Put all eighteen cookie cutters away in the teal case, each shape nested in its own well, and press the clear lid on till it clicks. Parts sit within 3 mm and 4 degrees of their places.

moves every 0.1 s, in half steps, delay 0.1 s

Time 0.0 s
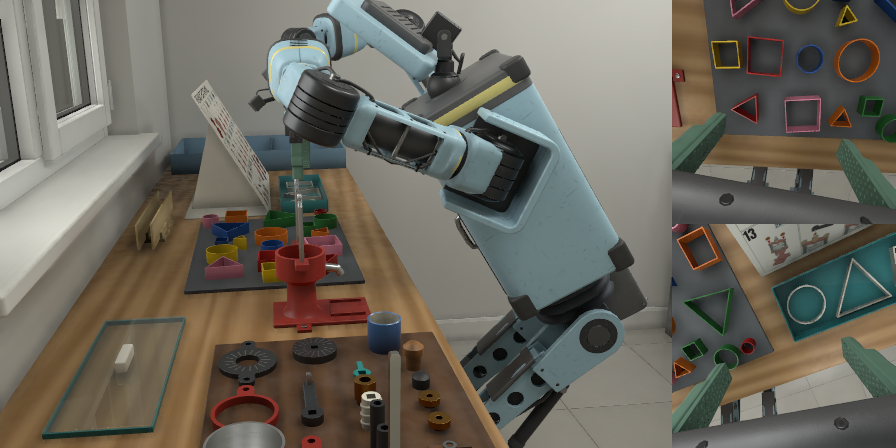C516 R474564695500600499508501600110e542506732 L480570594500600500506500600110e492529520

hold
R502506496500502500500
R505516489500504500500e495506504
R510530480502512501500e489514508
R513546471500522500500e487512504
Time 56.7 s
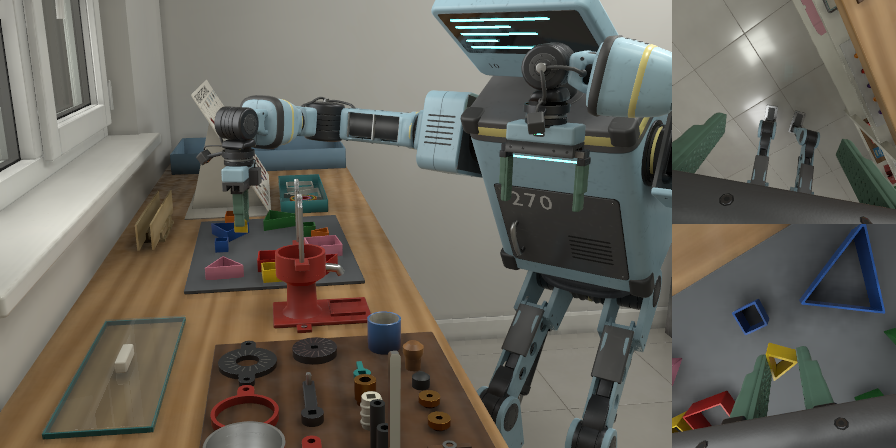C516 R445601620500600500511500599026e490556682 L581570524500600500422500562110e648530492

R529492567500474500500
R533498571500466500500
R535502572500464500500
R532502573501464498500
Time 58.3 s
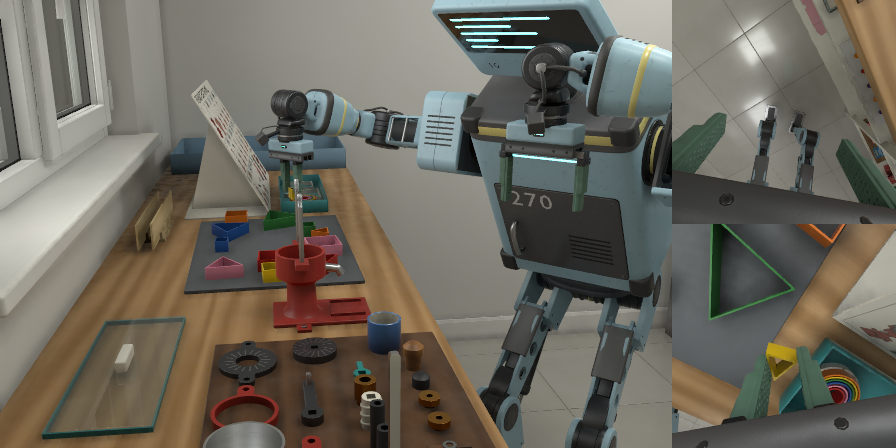C516 R469601685500600499418500557026e532568723 L581570524500600500422500562110e648530492

R513500579502464501500e541504517
R512502578500464500500
R511502580501464498500
R508498581502462501500
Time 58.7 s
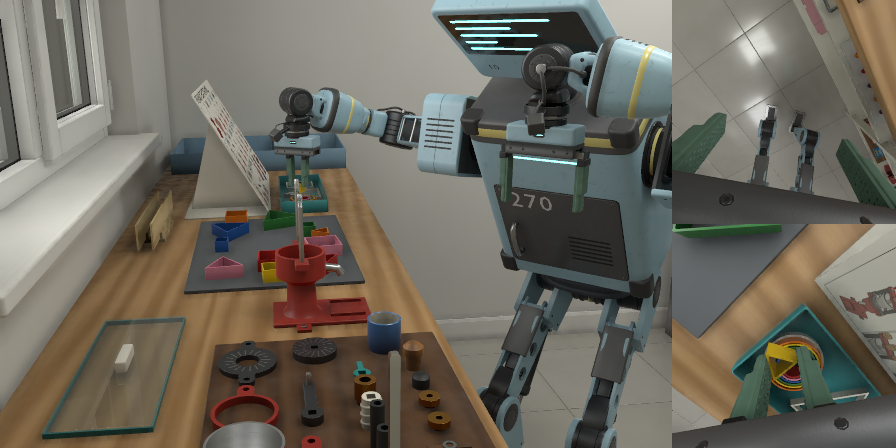C516 R472601703500600499406501533026e541569726 L581570524500600500422500562110e648530492

R508500581502462501500
R508500581502464501500
R507500578500464500500
R505502577500464500500
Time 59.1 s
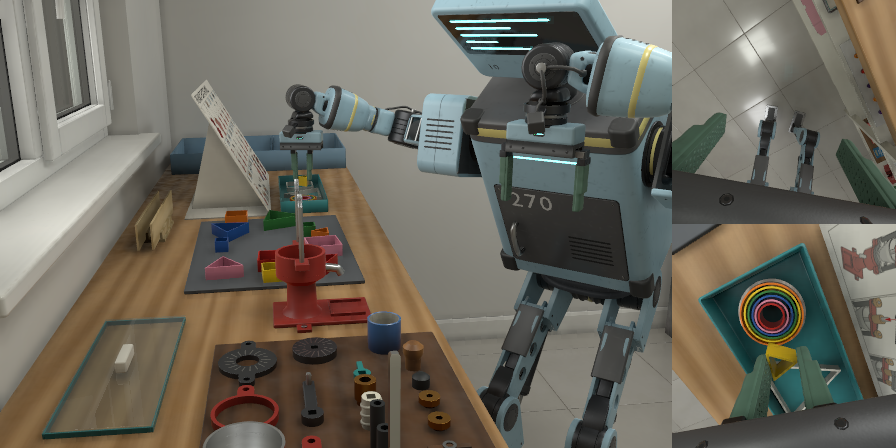C516 R474601720500600499400500506026e547569728 L581570524500600500422500562110e648530492

R504506576502472501500
R505510570502484501500
R503516547
R502522523
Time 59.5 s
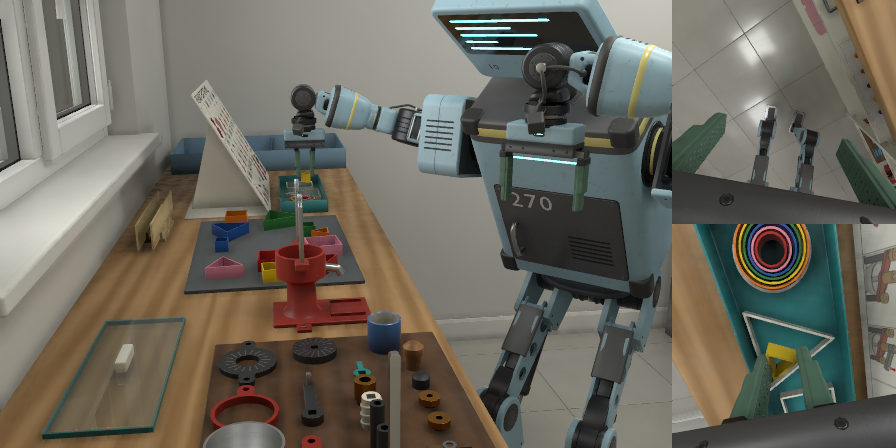C516 R475603735500600499400500491026e548568728 L581570524500600500422500562110e648530492

hold
R499506502500498500500
R500500500
hold
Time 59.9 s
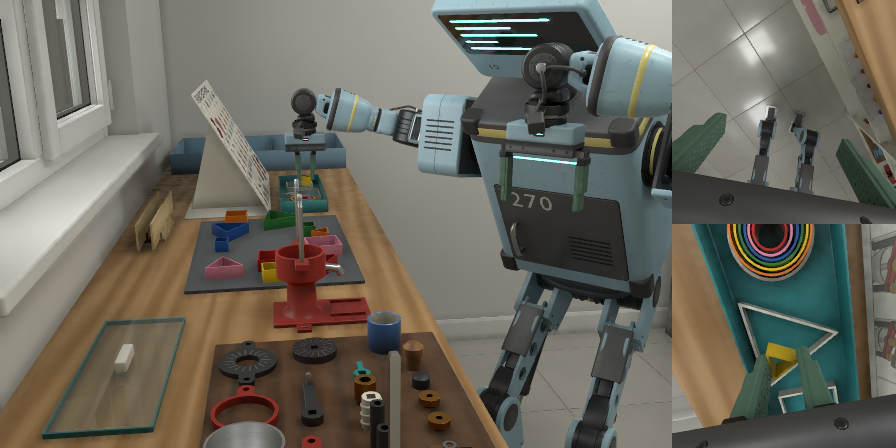C516 R475605736500600500400500491026e549569728 L581570524500600500422500562110e648530492

R500500500
R500508500
R498518499
R497524501
R499528502
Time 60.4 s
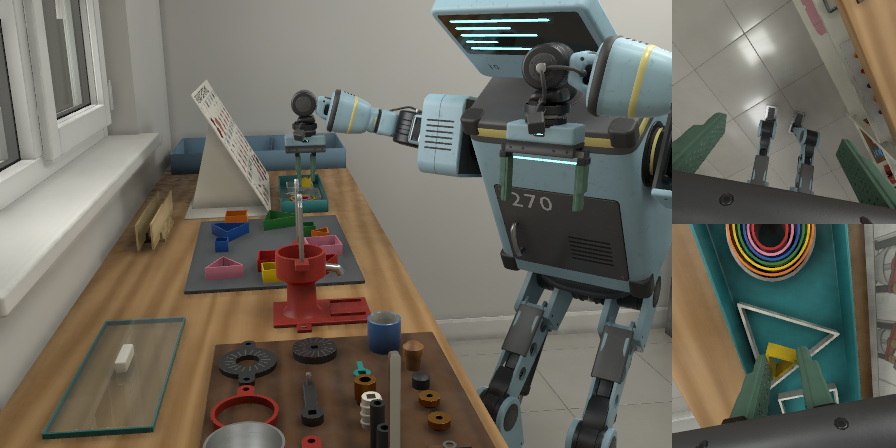C516 R475607735500600500400500491026e549570728 L581570524500600500422500562110e648530492

R502526501
R500520500
R500514500
R500512500
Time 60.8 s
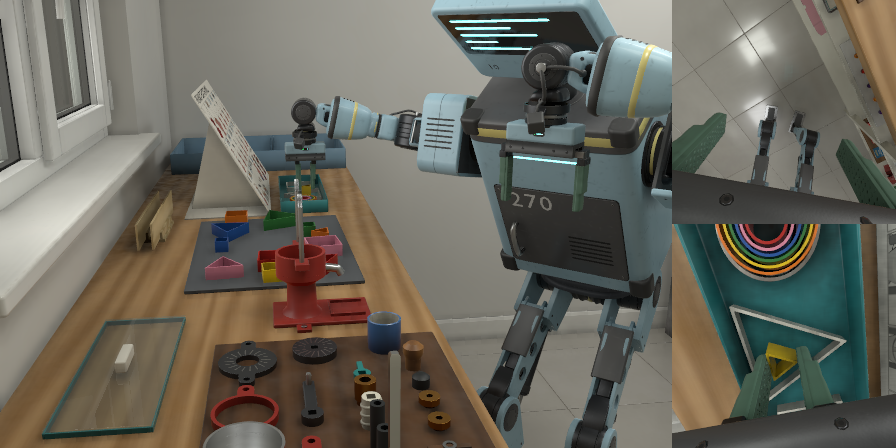C516 R475612736500600500400500491026e550572728 L581570524500600500422500562110e648530492

R500508500
hold
hold
R500502500500500500510
R500502500500500500508
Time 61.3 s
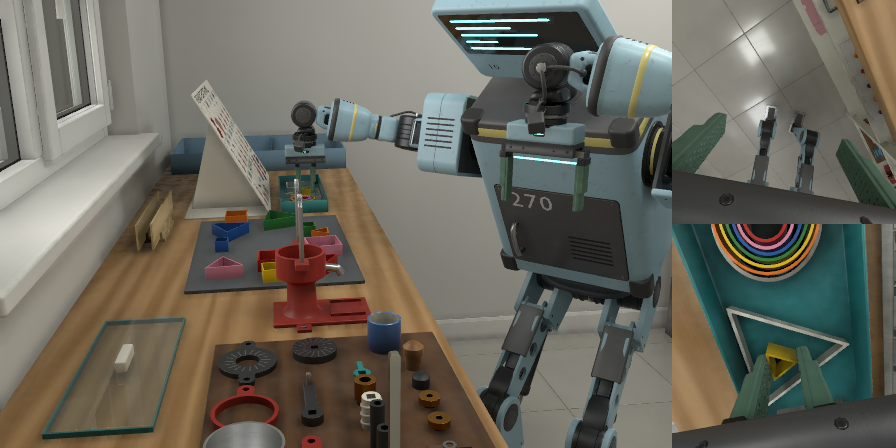C516 R475614736500600500400500491026e550572728 L581570524500600500422500562110e648530492

hold
hold
R500492500
R500480500
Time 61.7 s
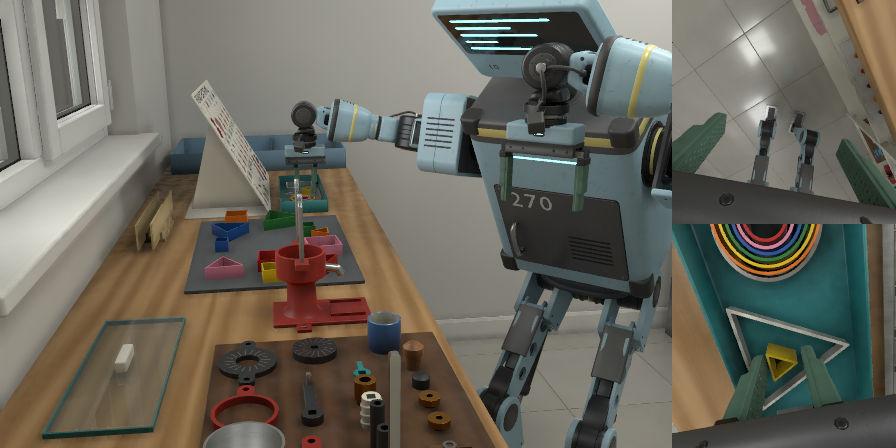C516 R475613736500600500400500491034e550572728 L581570524500600500422500562110e648530492

R501466494
R503456481
R504462457500500500517
R506480427e502492501
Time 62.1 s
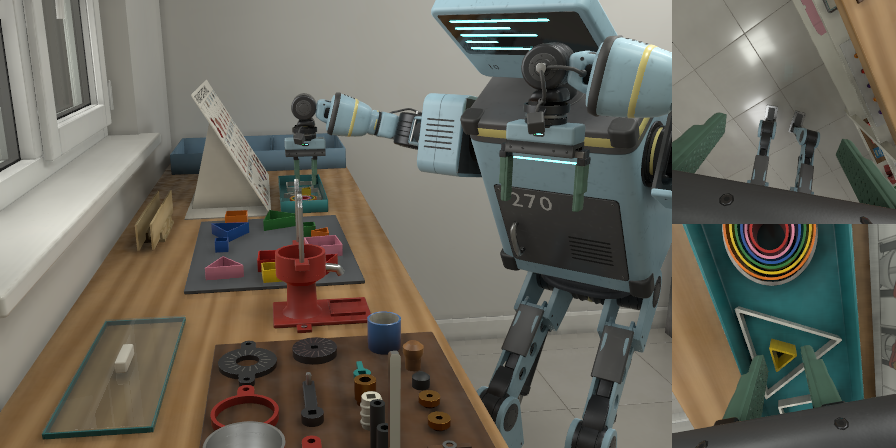C516 R475606733500600500400500491035e549570728 L581570524500600500422500562110e648530492

R510494406e500500500
R511500395
R511500391
R511498391
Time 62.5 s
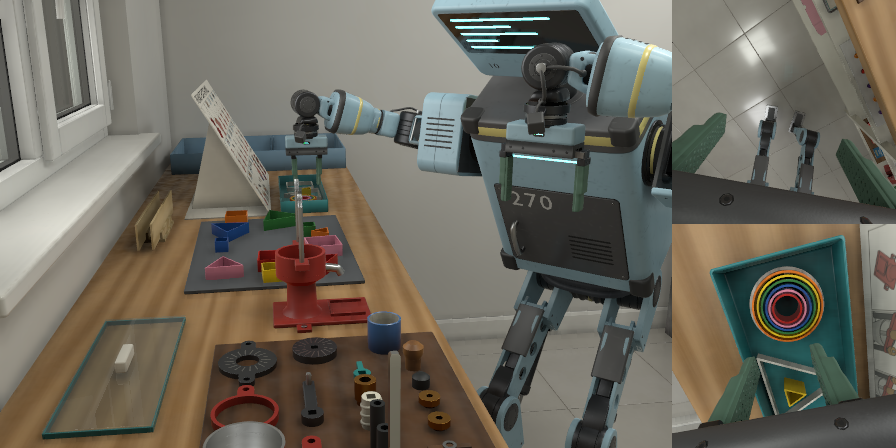C516 R477604712500600500400500491051e548571728 L581570524500600500422500562110e648530492

R511500391500502500500
R512500389
R511500391
R511500391
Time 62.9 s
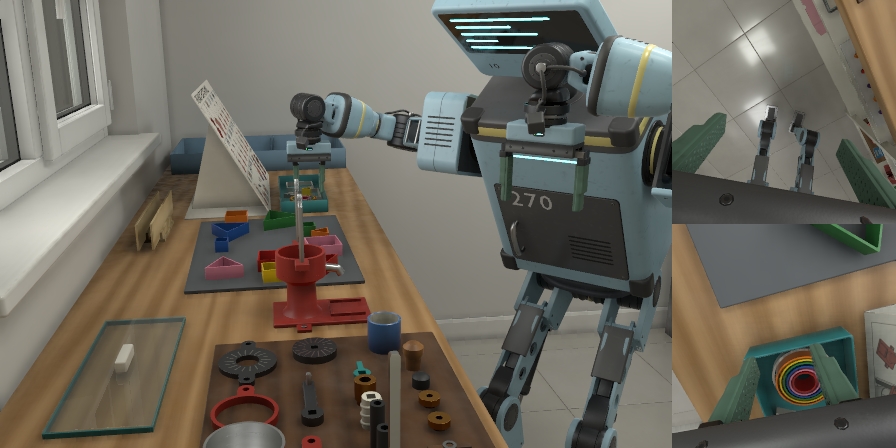C516 R479604688499600501400499492051e541571726 L581570524500600500422500562110e648530492

R512498389
R511498391
R513500392e432478470
R513500392
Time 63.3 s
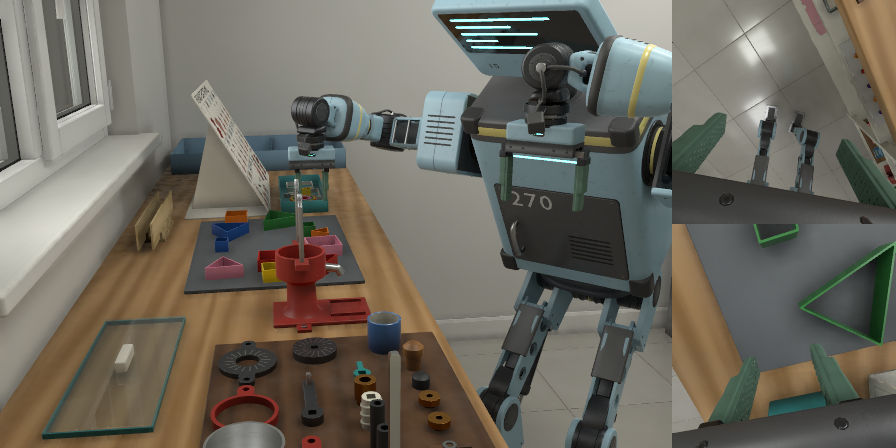C516 R482604661499600501400500492051e527568720 L581570524500600500422500562110e648530492

R513498392
R511498391
R512500394498500499500
R512500403
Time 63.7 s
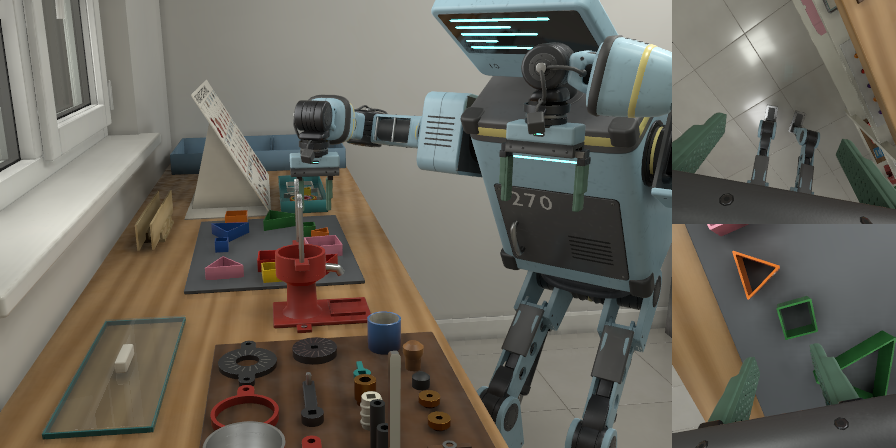C516 R484604640500600501400500492051e510564708 L581570524500600500422500562110e648530492

R509502426
R506510454
R503512477
hold
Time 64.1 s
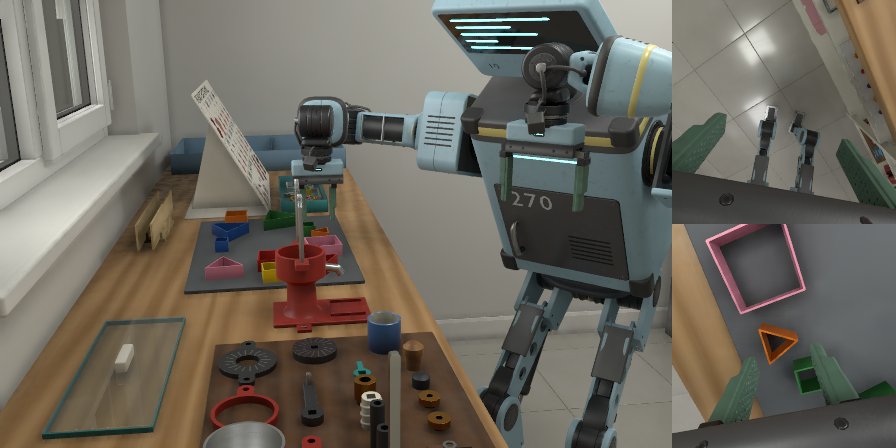C516 R486605626500600500400500492051e502562700 L581570524500600500422500562110e648530492

R500502500
hold
hold
R500508500
